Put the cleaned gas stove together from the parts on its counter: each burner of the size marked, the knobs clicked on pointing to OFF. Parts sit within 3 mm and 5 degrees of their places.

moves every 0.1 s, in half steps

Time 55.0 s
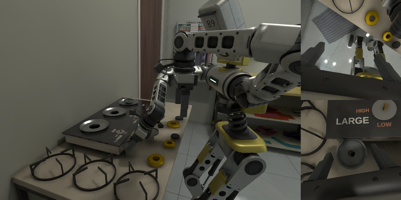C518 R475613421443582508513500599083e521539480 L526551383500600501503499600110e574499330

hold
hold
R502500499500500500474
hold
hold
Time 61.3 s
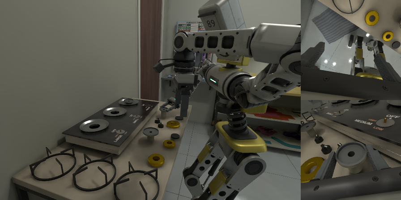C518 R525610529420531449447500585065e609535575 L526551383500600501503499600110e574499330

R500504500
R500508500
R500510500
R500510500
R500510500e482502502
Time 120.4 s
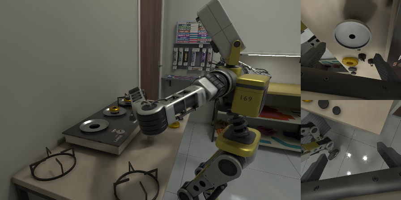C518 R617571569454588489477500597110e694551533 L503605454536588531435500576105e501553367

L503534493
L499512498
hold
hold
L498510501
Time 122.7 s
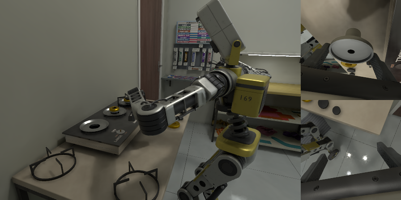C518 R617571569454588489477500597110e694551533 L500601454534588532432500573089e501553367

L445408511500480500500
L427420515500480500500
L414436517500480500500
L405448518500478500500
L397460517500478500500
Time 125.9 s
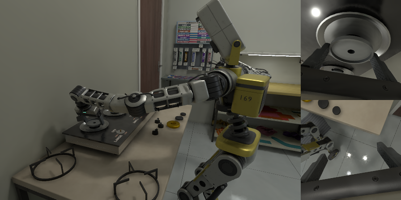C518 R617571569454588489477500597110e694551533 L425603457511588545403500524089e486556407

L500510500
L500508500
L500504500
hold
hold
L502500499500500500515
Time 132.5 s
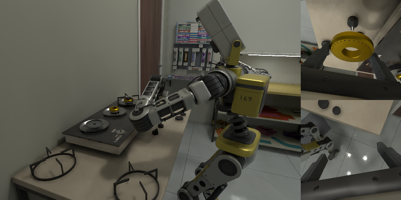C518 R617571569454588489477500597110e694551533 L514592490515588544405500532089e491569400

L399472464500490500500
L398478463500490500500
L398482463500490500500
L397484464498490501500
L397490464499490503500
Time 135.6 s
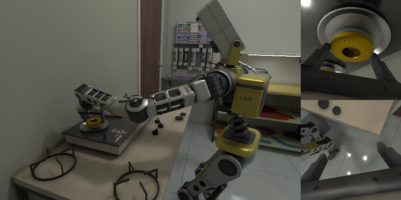C518 R617571569454588489477500597110e694551533 L425600458501589546400500503089e488558399

hold
L500500500500500500515
hold
hold
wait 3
L500484500
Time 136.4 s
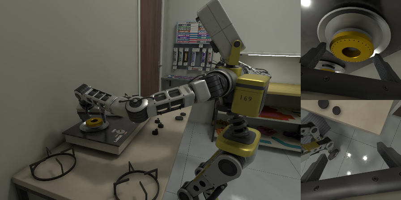C518 R617571569454588489477500597110e694551533 L425600458501589546400500503104e488558399

L505466504
L530452517
L559450529500500500471
L579460540
L591472547
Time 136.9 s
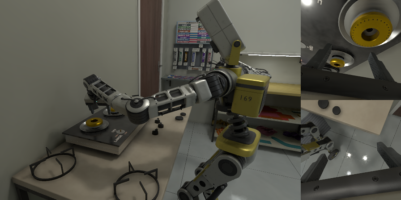C518 R617571569454588489477500597110e694551533 L436589464501589546400499503075e489557393

L595482549
L596486551
L596490551
L596494551
L596496551
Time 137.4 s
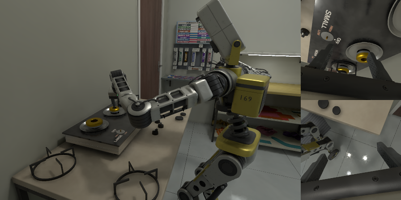C518 R617571569454588489477500597110e694551533 L460585476501589546400499503075e490559390

L596498551502500499500
L596498551
L597502552
L596504551
L596506551
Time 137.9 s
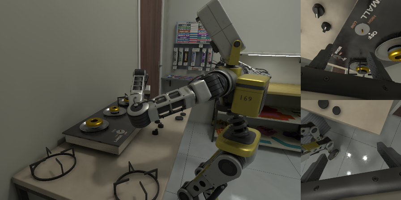C518 R617571569454588489477500597110e694551533 L489585492501589547400500503075e489563399

L596508551
L595510549
L595514549
L595516549
L593520550e522530580
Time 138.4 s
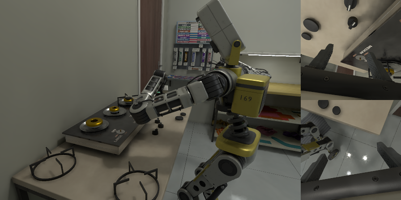C518 R617571569454588489477500597110e694551533 L516589505501589546400500503075e491569419

L593524550
L592530548
L590536545
L587544544
L582554543
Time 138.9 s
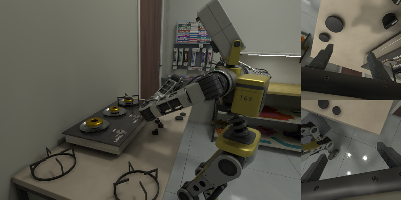C518 R617571569454588489477500597110e694550533 L541598519501589546400500503075e501577440

L571568538
L557578530
L535576518
L516564506
L504536500
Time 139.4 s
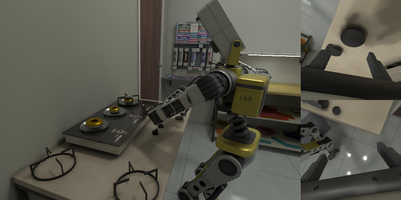C518 R617571569454588489477500597110e694550533 L555617526501589546400500503075e510585445

L499512498
hold
hold
L500508500
L500518500
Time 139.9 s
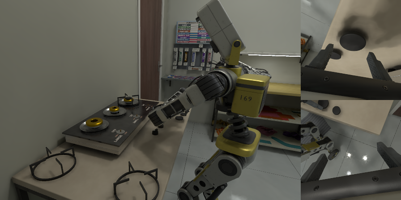C518 R617571569454588489477500597110e694550533 L555619526502589546400500503075e511586444

L498522501
L500520500
L500514500
L500506500
L500502500
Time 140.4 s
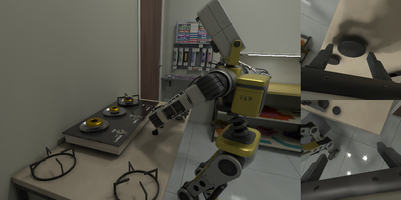C518 R617571569454588489477500597110e694551533 L555624526502589546400500503075e511587443

L500502500503500501475
L500500500
L500498500500500500500
hold
hold
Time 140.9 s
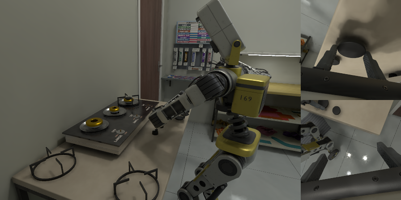C518 R617571569454588489477500597110e694551533 L555624526501588547400500503058e511587443

hold
L500476500
L496450498
L486426492
L472410485
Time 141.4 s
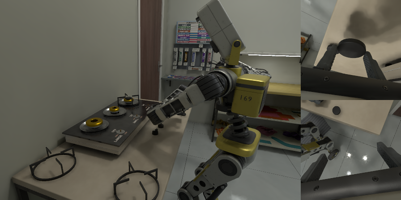C518 R617571569454588489477500597110e694551533 L552611525501588547400500503058e509584444

L452410473
L436420467
L423432461
L417442458
L412452454
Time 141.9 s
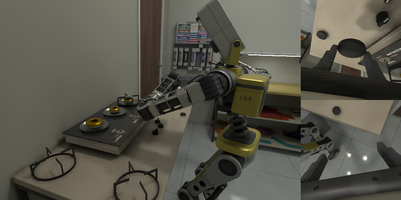C518 R617571569454588489477500597110e694551533 L533591514502588547400500503058e497574435

L409460453
L408466452
L405472451
L405478451
L405482451e492484432
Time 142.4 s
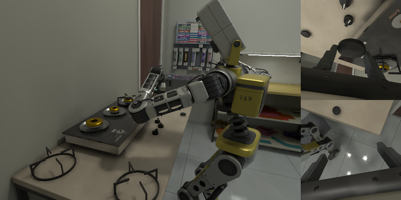C518 R617571569454588489477500597110e694551533 L509584502502588547400500504058e489566414

L404486449
L402488450
L402490450
L403492448
L403496448
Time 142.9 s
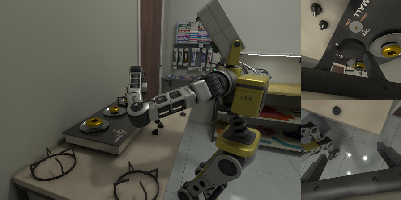C518 R617571569454588489477500597110e694551533 L479580486502588547400500503058e489562396

L402498450
L402502450
L401502449
L401506449498500501500
L404510449
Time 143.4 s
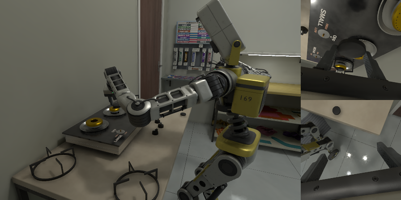C518 R617571569454588489477500597110e694551533 L452581472502588547400500504058e490558390

L405514451
L405518451
L406526453
L413534456
L440544469
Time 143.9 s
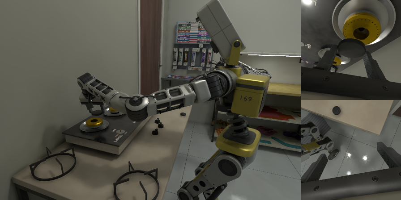C518 R617571569454588489477500597110e694551533 L427589459502588547400500504058e487555397

L469546484
L487530494
hold
hold
hold
hold
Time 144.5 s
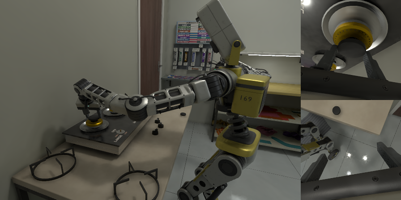C518 R617571569454588489477500597110e694551533 L425594458501588547400499503058e487556399

L500502500
L501504502
L501504502
L501504502
L500504500
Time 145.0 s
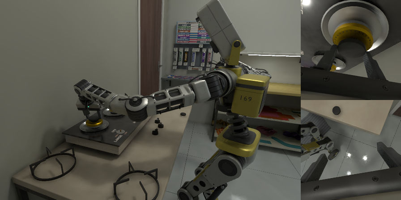C518 R617571569454588489477500597110e694551533 L425595458501588547400499503058e487557399

L500504500
L500508500
L500510500
L500508500
L500504500
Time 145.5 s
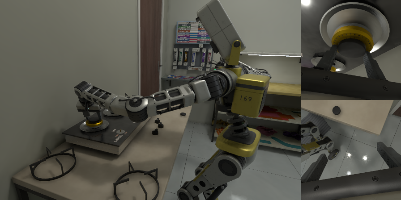C518 R617571569454588489477500597110e694551533 L425597458501588547400500503058e487558399

hold
hold
L500500500500500500515
hold
hold
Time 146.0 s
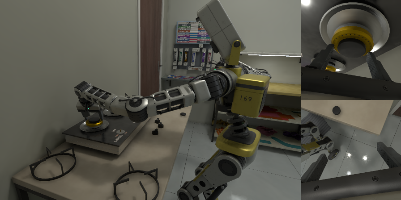C518 R617571569454588489477500597110e694551533 L425597458501588547400500503073e488558399

hold
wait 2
L503482501
L511466502498502501500
L540460508494508502500
L574462512488514500460
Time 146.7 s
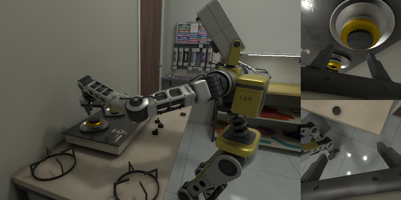C518 R617571569454588489477500597110e694551533 L431590459502590544400499508073e488556396

L597472515486520500460
L606482518486522500460
L607492520485522502489
L607498520485522502500
L608504517485522502500
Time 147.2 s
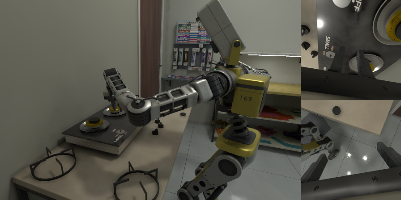C518 R617571569454588489477500597110e694551533 L460586464507595530404499528027e490556389

L606508518485522502500
L606514518485522502500
L605520521486522504500
L603528520486522504500
L599534518485522507500
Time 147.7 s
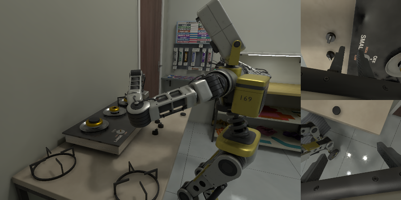C518 R617571569454588489477500597110e694551533 L489592469507599514412499547027e490559392

L593546517485522507500
L585558515487522506500e500522540
L571572512488522507500e501522532
L553582509489520509500
L532578506492514505500
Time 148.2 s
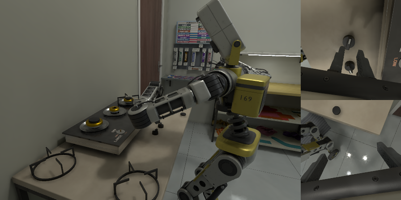C518 R617571569454588489477500597110e694551533 L508611473501600501423500564027e490567402

L513564501495510503500
L503536501
L500512500
hold
hold
